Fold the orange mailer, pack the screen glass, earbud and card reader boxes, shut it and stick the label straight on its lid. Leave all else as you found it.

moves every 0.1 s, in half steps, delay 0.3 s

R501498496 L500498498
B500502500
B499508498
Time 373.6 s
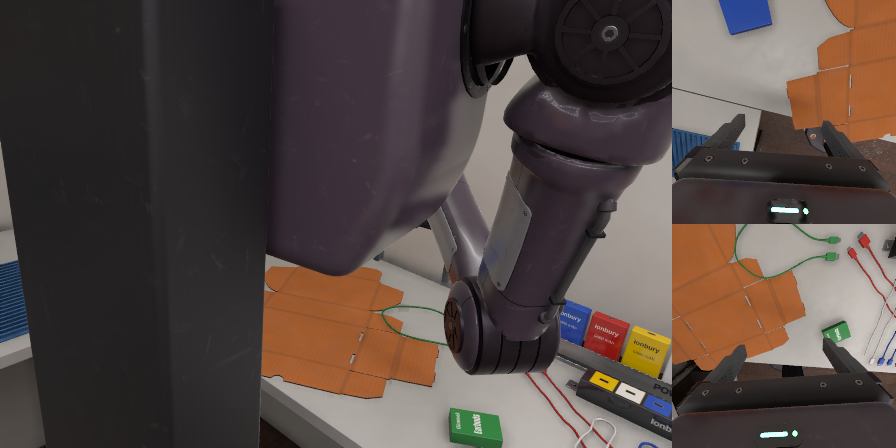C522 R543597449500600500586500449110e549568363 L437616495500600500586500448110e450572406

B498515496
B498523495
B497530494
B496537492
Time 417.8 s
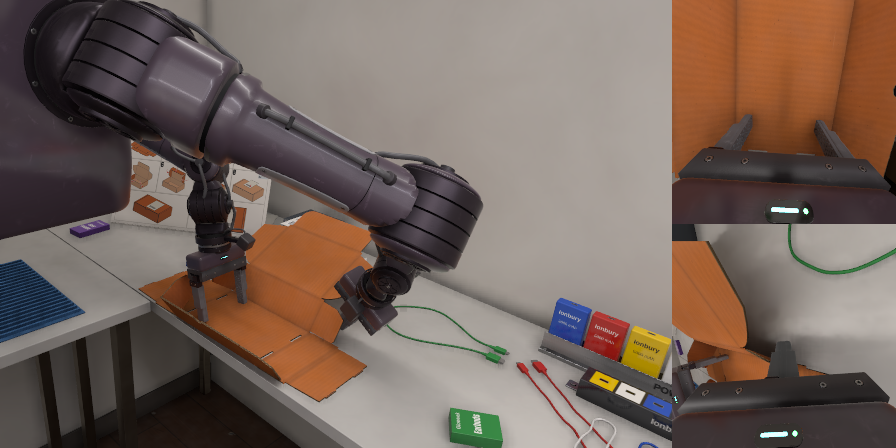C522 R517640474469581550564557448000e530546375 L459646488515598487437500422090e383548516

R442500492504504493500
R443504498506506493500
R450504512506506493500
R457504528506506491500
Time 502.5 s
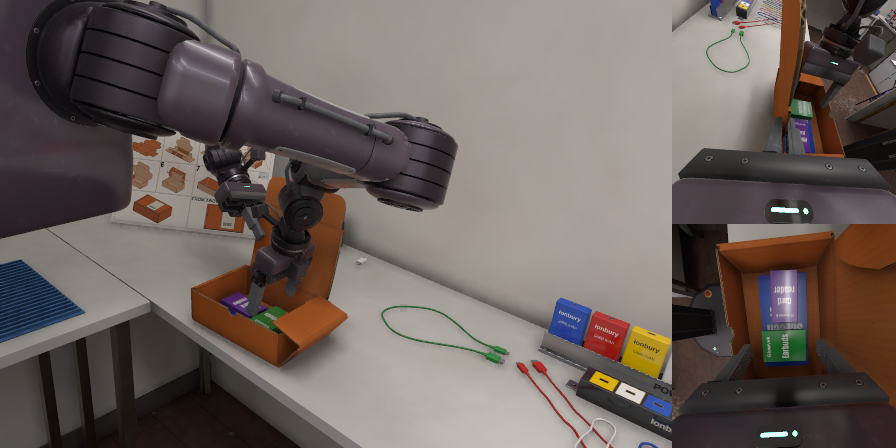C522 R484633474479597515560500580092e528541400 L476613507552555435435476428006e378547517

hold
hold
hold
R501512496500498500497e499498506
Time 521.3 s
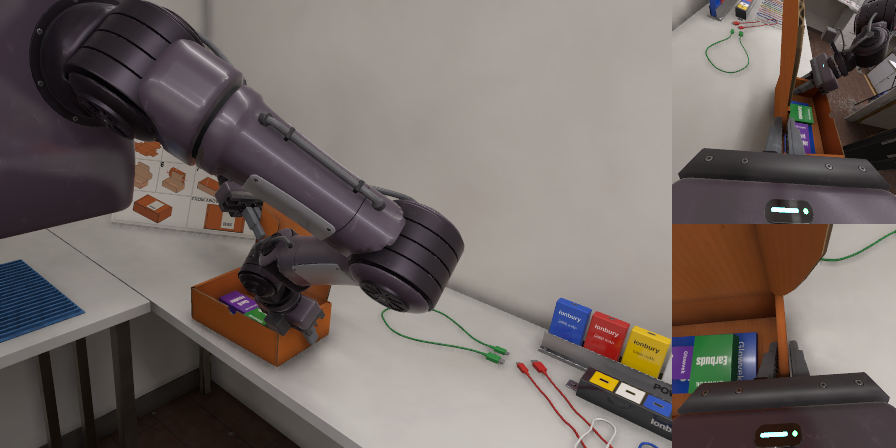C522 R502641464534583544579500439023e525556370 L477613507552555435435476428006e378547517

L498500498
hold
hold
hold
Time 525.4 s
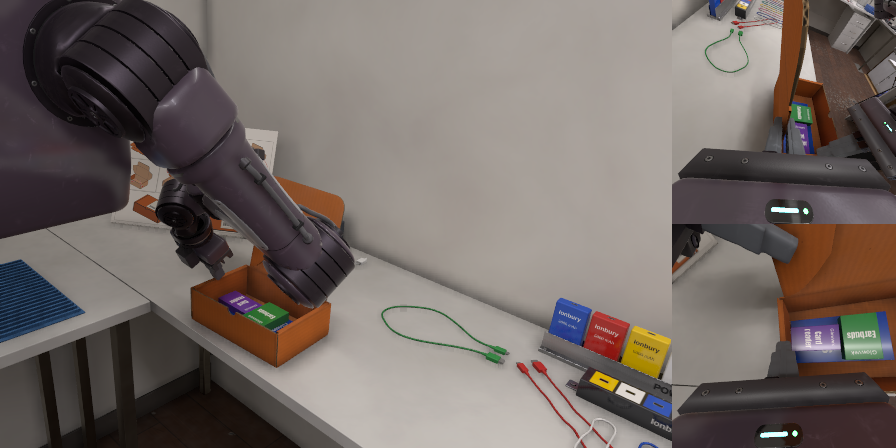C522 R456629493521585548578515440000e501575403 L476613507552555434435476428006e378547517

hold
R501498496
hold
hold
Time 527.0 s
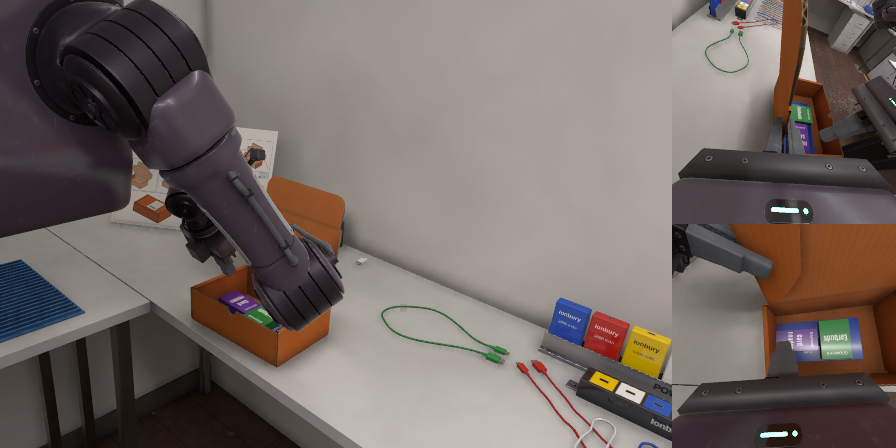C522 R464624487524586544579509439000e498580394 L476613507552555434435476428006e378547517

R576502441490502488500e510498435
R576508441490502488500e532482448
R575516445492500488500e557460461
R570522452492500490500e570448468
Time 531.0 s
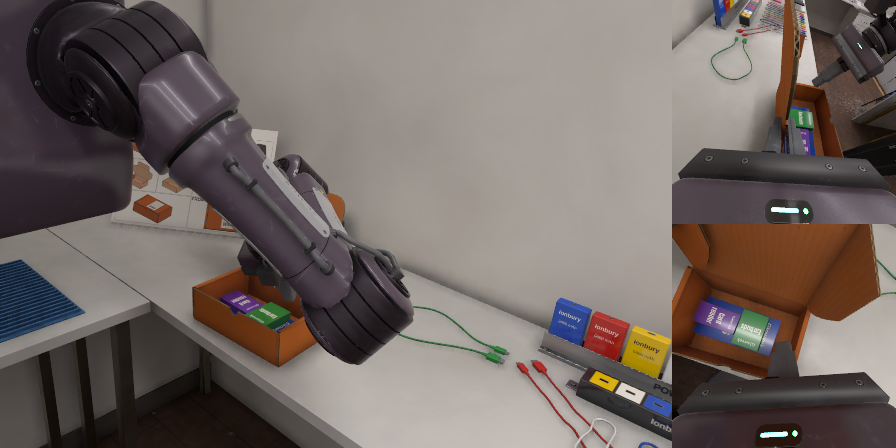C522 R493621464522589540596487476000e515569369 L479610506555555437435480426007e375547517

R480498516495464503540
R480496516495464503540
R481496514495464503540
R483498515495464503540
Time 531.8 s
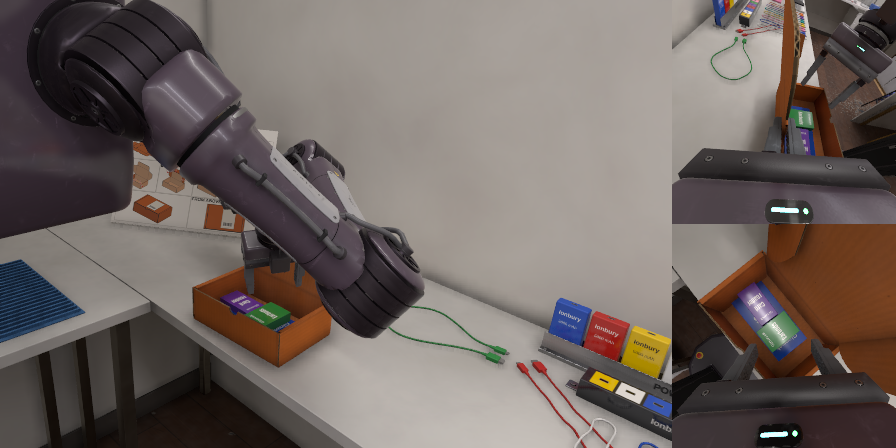C522 R485621471495592538594491532084e518566377 L479610506555555437435480426007e375547517

R485512513495464503500e506484538
R488516508495464503500e506480538
R492518507495464503500e504480538
R496538507495470503500
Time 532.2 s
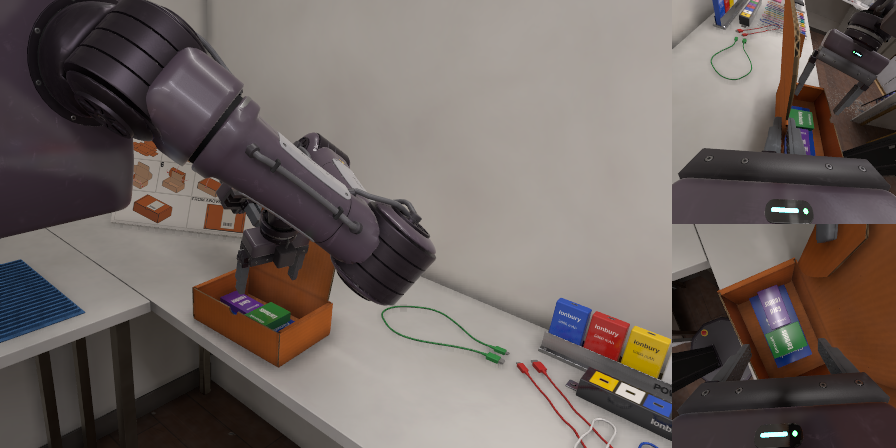C522 R481622475483593531581495558096e521561385 L479610506555555437435480426007e375547517

R498568508498484502500
R499566504500494500500
R500532500
hold
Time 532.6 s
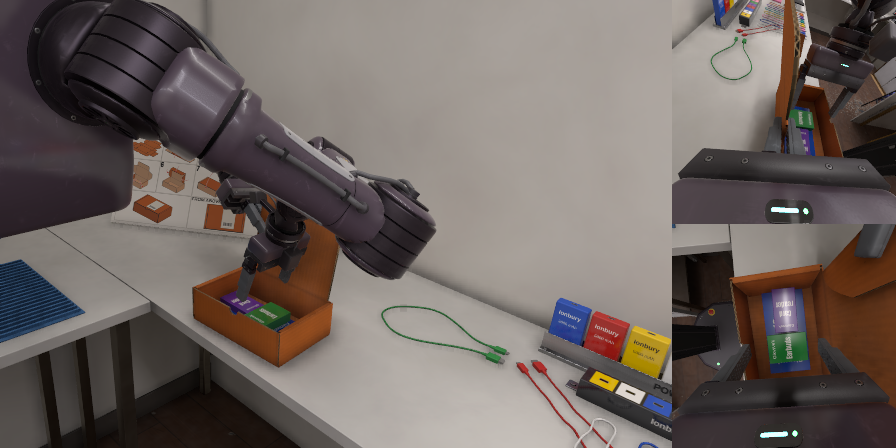C522 R479628478473594522563500577096e521558393 L478610506555555437435480426007e375547517

hold
hold
hold
L499498496
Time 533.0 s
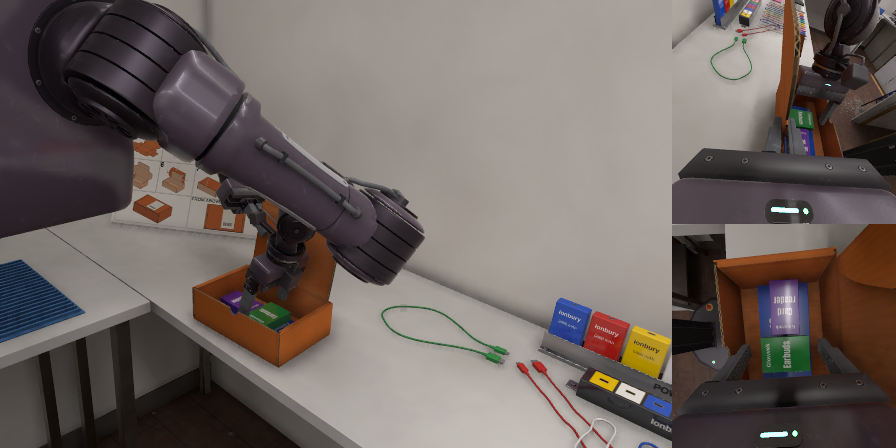C522 R479637478473594521561500579096e519561394 L478610506555555437435480426007e375547517

R498498500 L499498494
hold
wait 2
R498516498494500490500
R498534500487500483500
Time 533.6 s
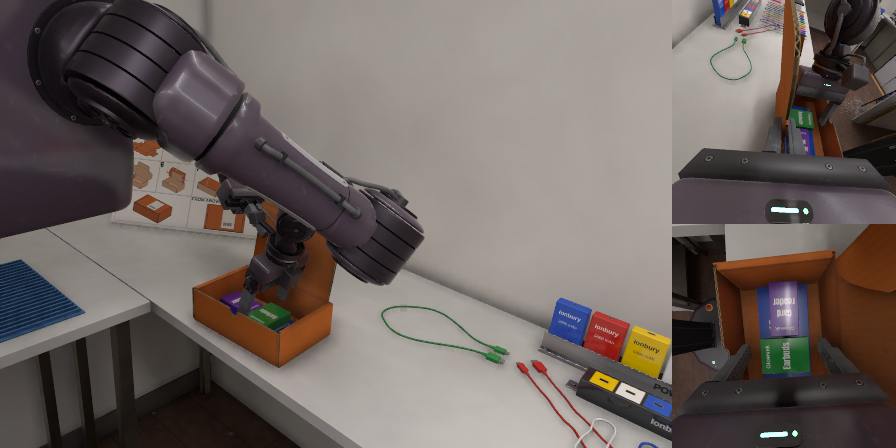C522 R479636479473594521561500579096e519561394 L479610505555555437435480426007e375548517

R496540501490500488500
R496536501
R498522500
hold
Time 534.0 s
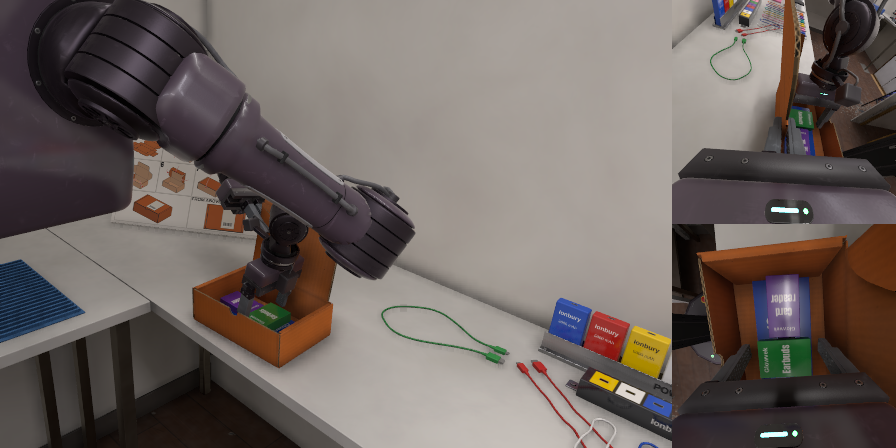C522 R479641479480597515561500579096e517561398 L479610505555555437435480426007e375548517

hold
R499498496500500500497
hold
hold
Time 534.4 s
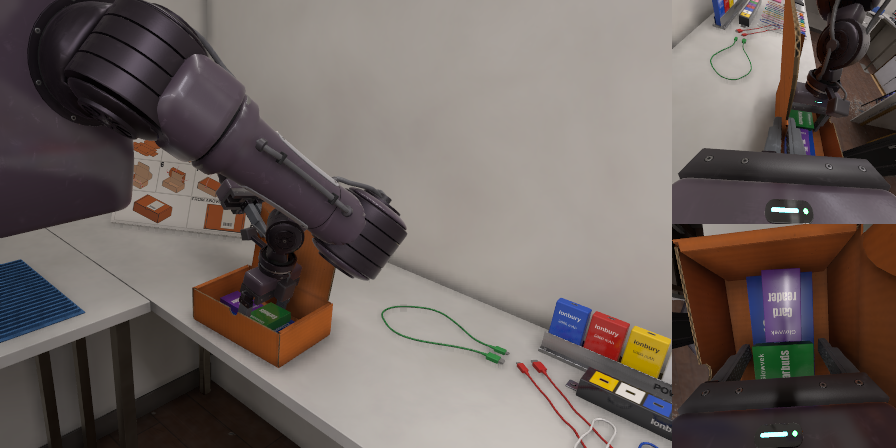C522 R479646479481597515561500579096e515563400 L478610505555555437435480426007e375547517

hold
hold
R498498498500500500497
hold
R500498498500500500497
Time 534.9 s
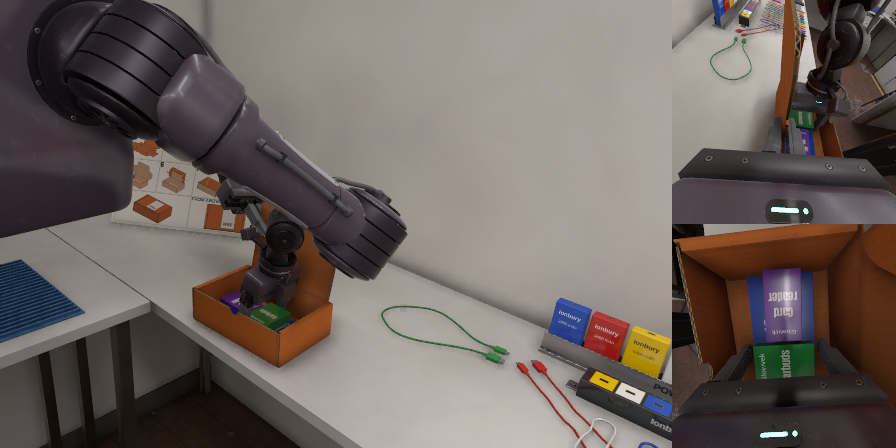C522 R479646479481597515561500579093e515563400 L478610505555555437435480426007e375547517

hold
R498500498502500500497
R498500498
R498500498500500500497
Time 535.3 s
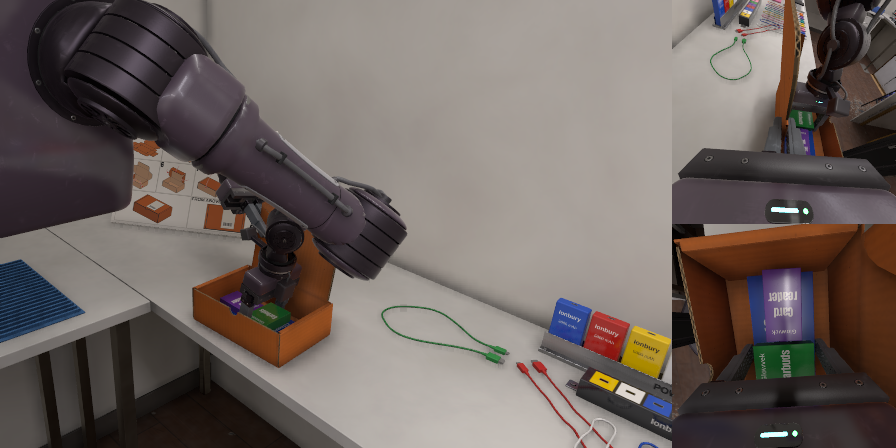C522 R479645479481597514561500579087e515563400 L478610505555555437435480426007e375547517

hold
R500500498500500500497
hold
R508498491500500500497
R516498485
R518498481
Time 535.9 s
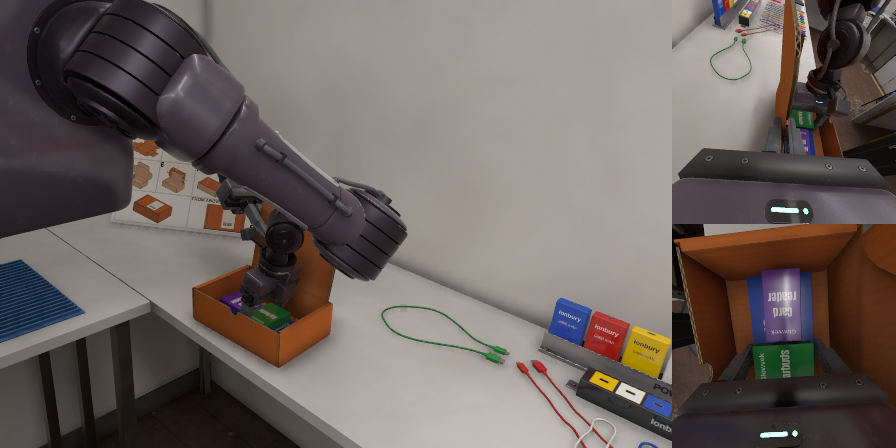C522 R479646479481597515561500579084e515563400 L478610505555555437435480426007e375547517

R516498483500500500511
R508498490
hold
hold
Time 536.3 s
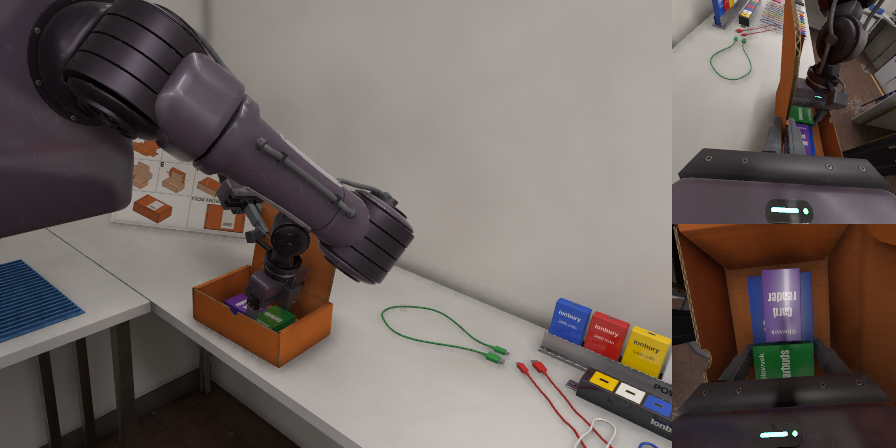C522 R482646476481597515561500579083e517562396 L479610505555555437435480426007e375547517

hold
hold
R500496498
R500480498
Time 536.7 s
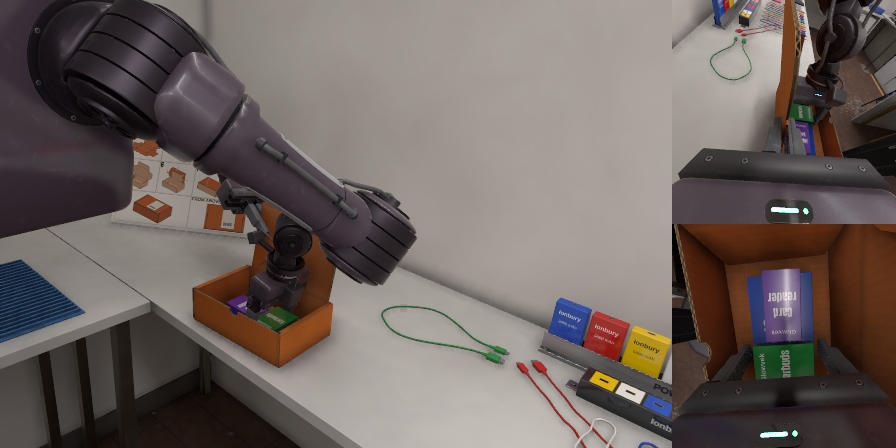C522 R482645476481597515561500579094e518562396 L479610505555555437435480426007e375547517

R498460498
R498434498e517474508
R499416496500500500497e528452514
R499408494e535432518
R499412485e536422512
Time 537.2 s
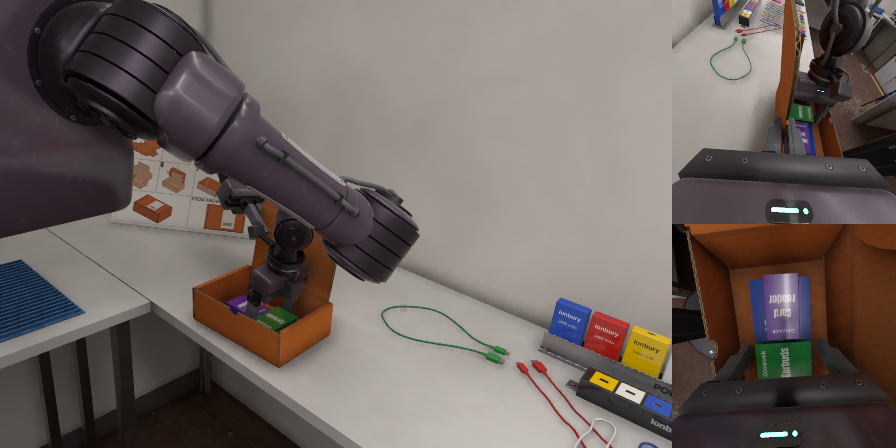C522 R482641476481597515561500579094e519561396 L479610505555555437435480426007e375547517

R508430463501500504500e540426478
R518450436502500511500e537450434
R527466422504500517497
R537476422506502522500
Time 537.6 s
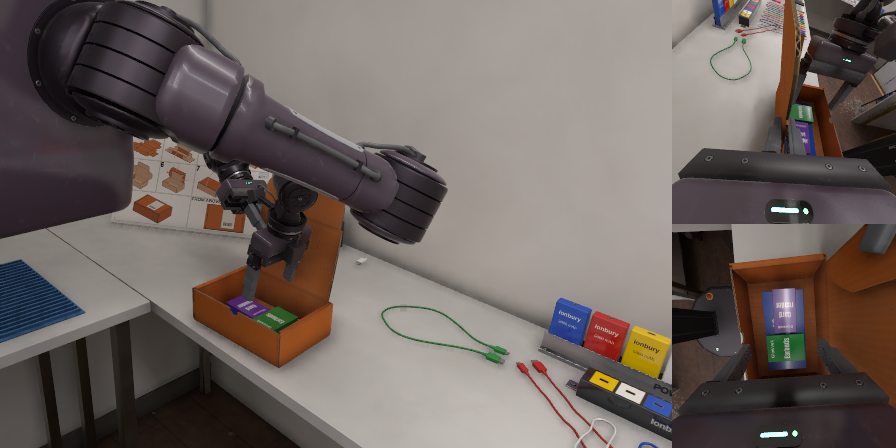C522 R482620474481597516561499579093e528543395 L479610505555555437435480427007e375547517

R551480433508502522497
R563482444508502522500
R569484454506502522497
R575486465506502520500
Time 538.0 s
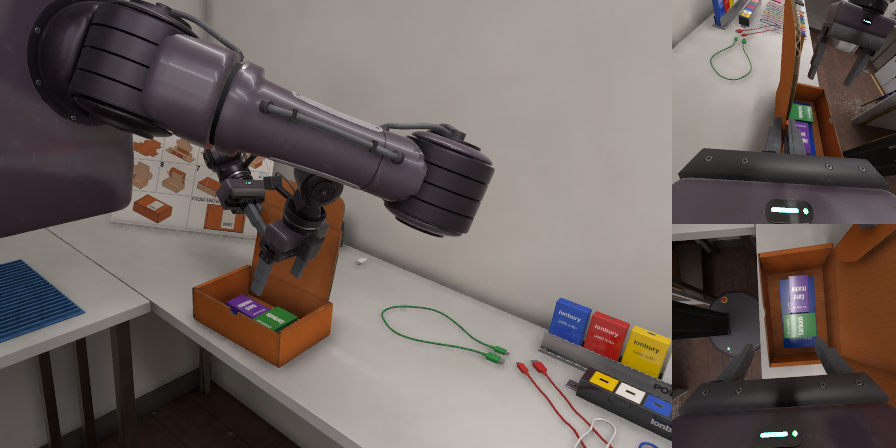C522 R488613459470594519562504578088e532539377 L478610505555555437435480426007e375547517

R578486482508502520497
R575486502508502522500
R555488538506502522497
R527490573506502520500 L498500500
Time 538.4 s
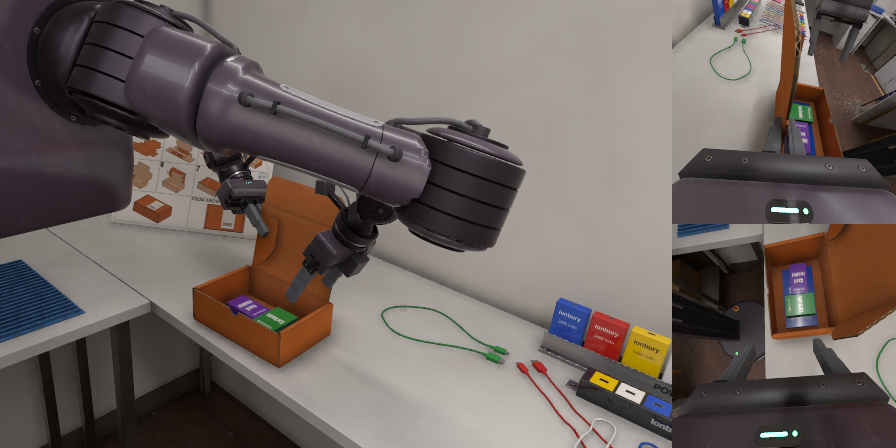C522 R506609448454585525562510578079e531533358 L479610505555555437435480427007e375547517

R509494592508502520497
R500496588506502520500e500514596
R497496553504500511497
L496498499500500500500
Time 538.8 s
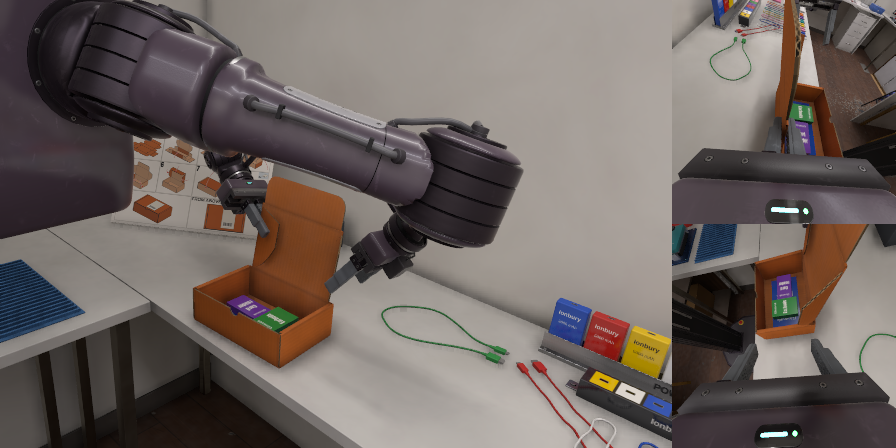C522 R517607456443576530561516578076e533535367 L479610505555555437435480427007e375547517

R497498495500502500497
R497498495500502500500
R497500497500500500497
R498500500
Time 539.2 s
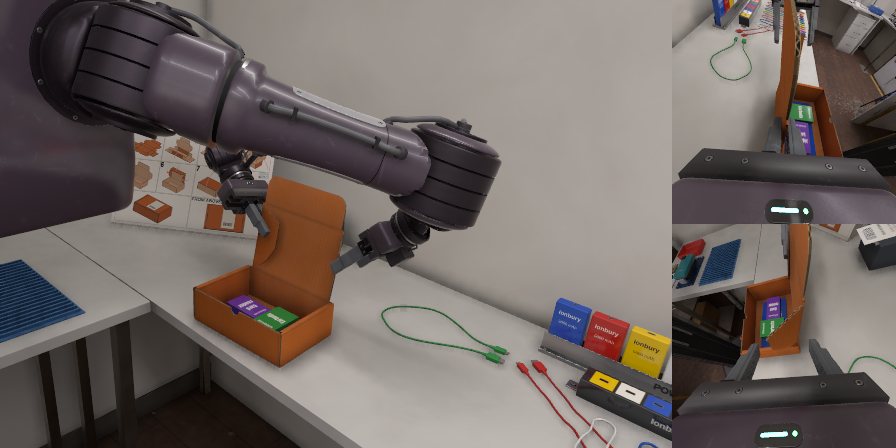C522 R517607469436569532560519578067e533537379 L479610505555555437435480427007e375547517

R498498500500500500497
hold
R497498497500500500497
hold
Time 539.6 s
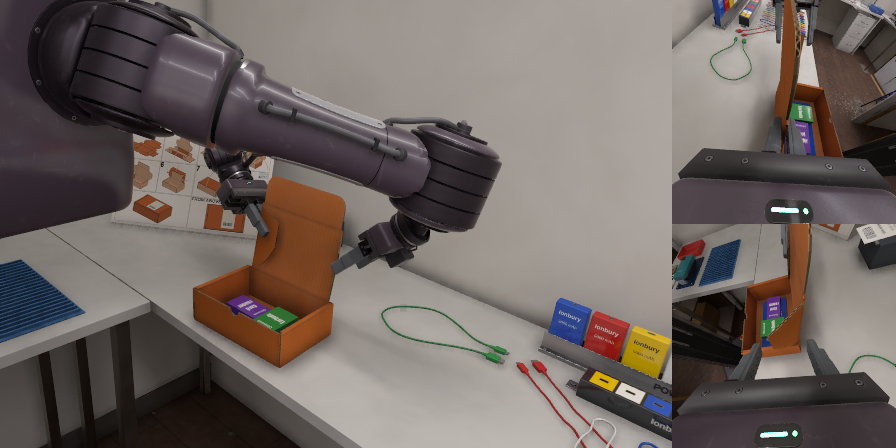C522 R517607469436569533560519578064e533537379 L479610505555555437435480427007e375547517

R498500498500500498497
hold
R496498499500500500497
hold
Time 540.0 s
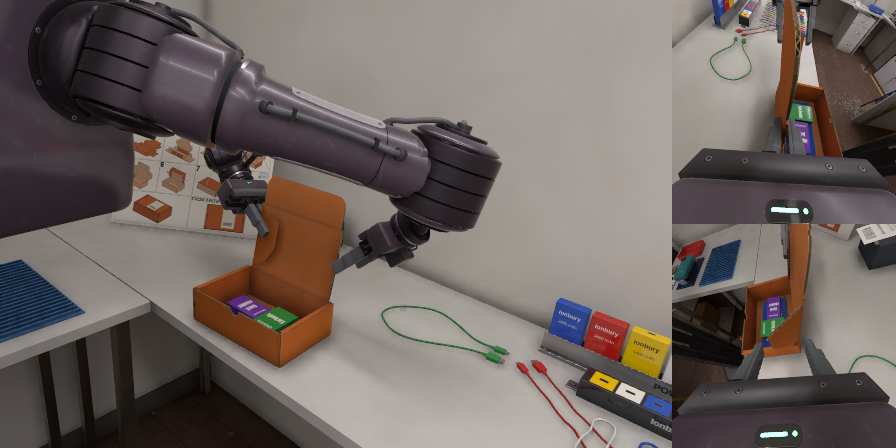C522 R517607469436569533560519578058e533537379 L479610505555555437435480427007e375547517

R498498500500500500497
R498498498
R497498497500500500497
hold
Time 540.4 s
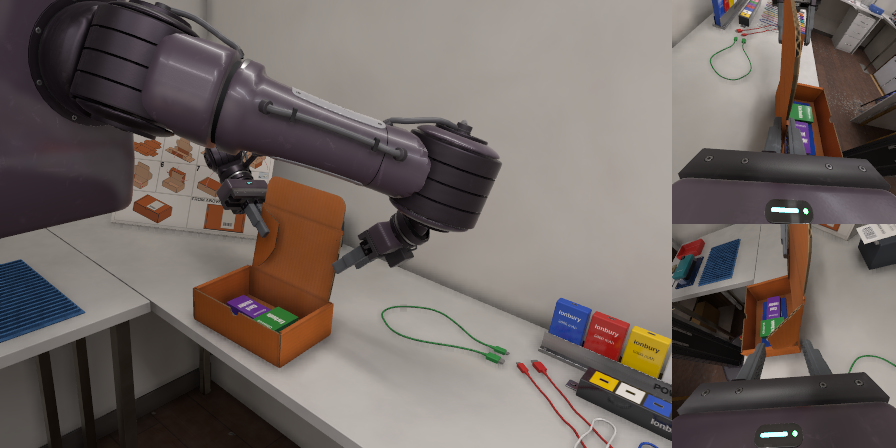C522 R517607469436570533560519578049e533537379 L479610505554555437435480427007e375547517

R498498500500500500497
hold
R497498497500500500497
hold
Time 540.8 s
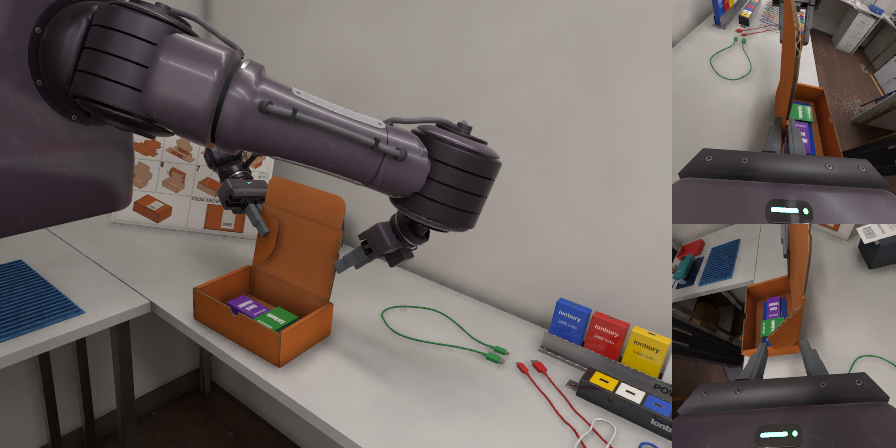C522 R517607469436569533560519578046e533537379 L479610505554555437435480427007e375547517

R498498498500500500497
R498498500
R498498500502500500497
hold
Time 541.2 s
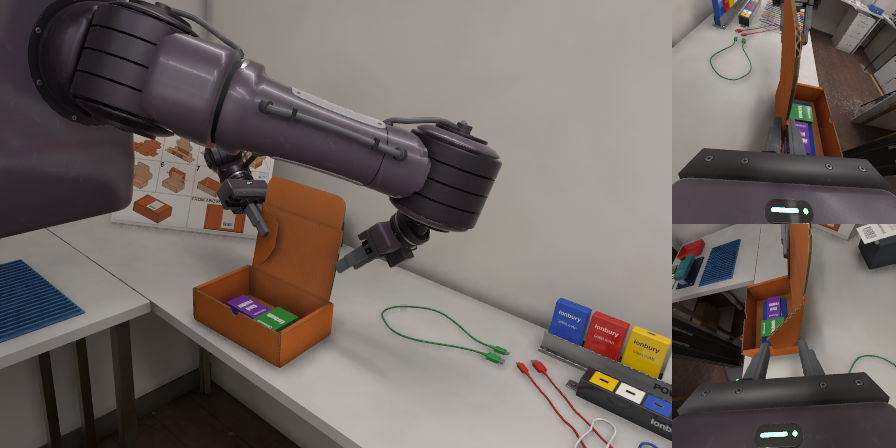C522 R517607468436569532560519578037e533537379 L479610505554555437435480427007e375547517

R496500499500500500497
hold
R498498500500500498497
hold
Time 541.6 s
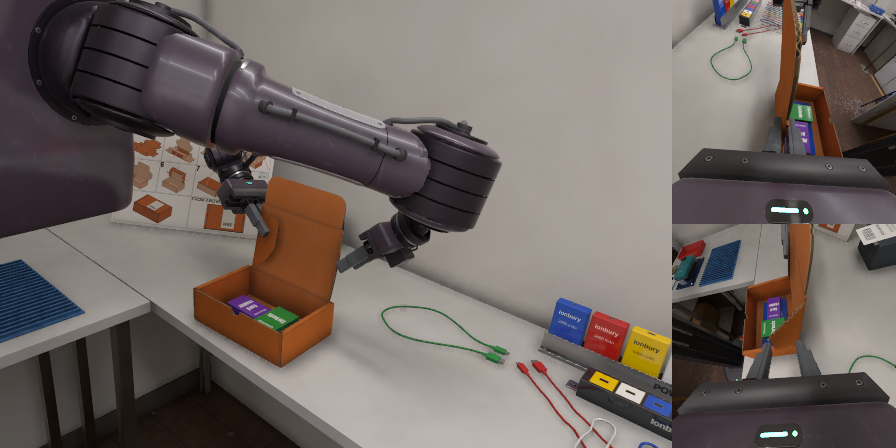C522 R517607469435569533560519578035e533537379 L479610506555555437435480426007e375547517

R498498500500500500497
hold
R496498499500500500497
hold
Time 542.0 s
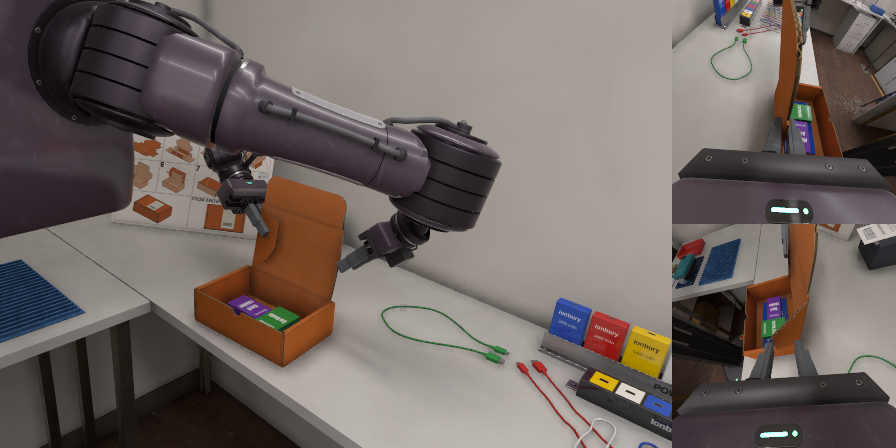C522 R517607469436569533560519578026e533537379 L479610506555555437436480426007e375547517

R498500500500502500497
hold
R498500500500500500497
hold
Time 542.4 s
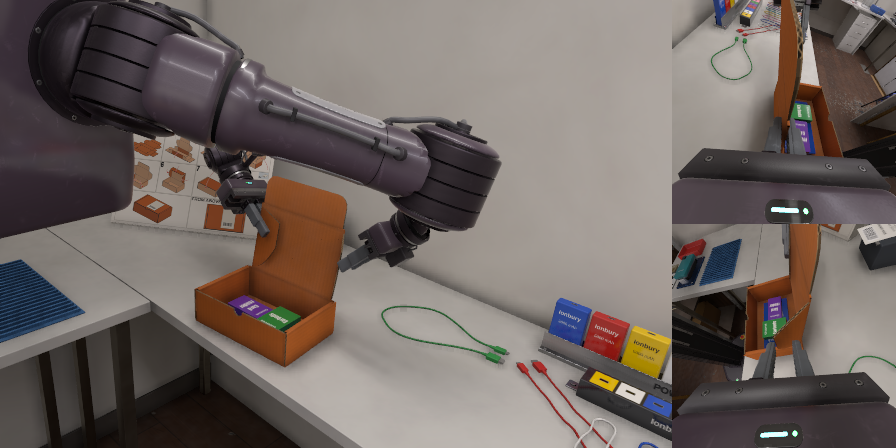C522 R517607469436569532560519578021e533537379 L479610506555555437436480426007e375547517

R498500500500500498497
hold
R498500500500502500497
hold
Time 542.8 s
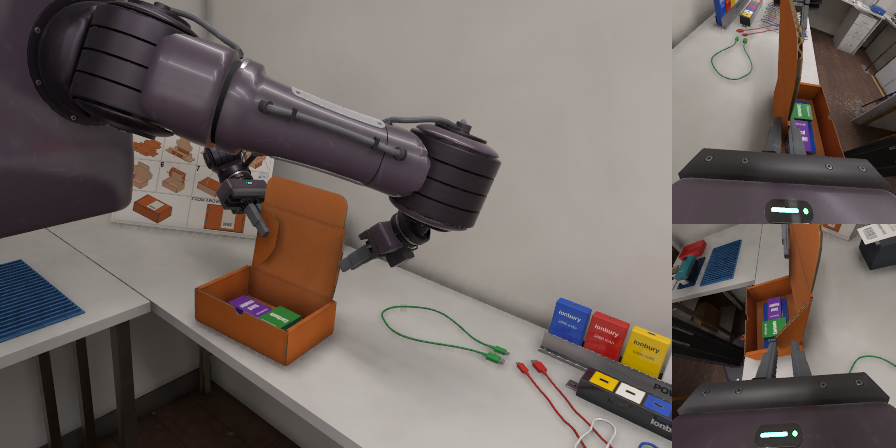C522 R517607468435569532560519578018e533537379 L479610506555555437436480426007e375548517

R496500499500500500497
hold
R498500502500500498497
hold
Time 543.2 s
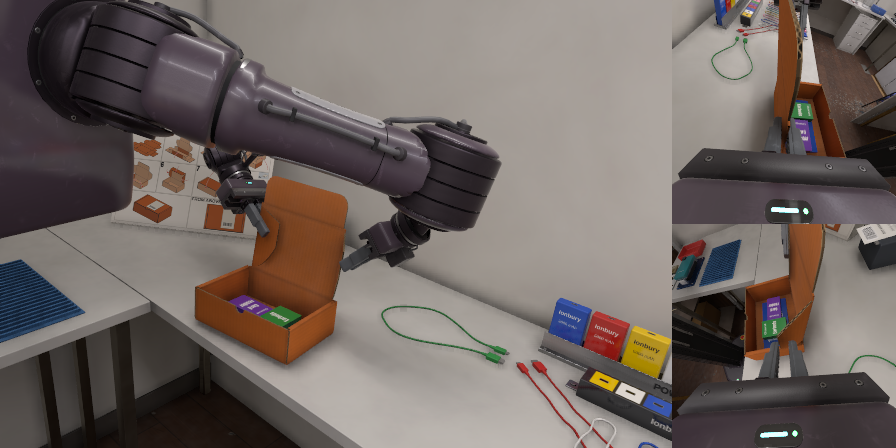C522 R517607468435569532560519578011e533537379 L479610506555555437436480426007e375548517

R498502502502502500497
hold
R496500499
hold
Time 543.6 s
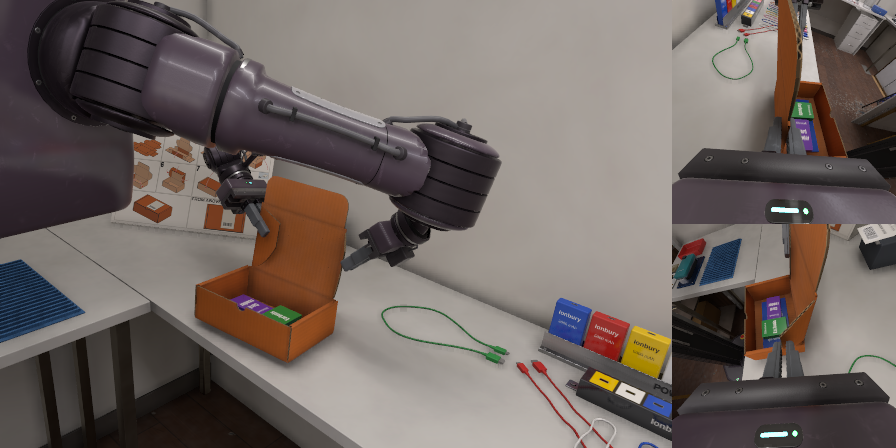C522 R517607468436570532560519578006e533537379 L479610506555555438436480426007e375548517

hold
R492496507498492500500
R488496516498486500500 L497500497
R479498512503492495500e501490516 L495500495505500495500
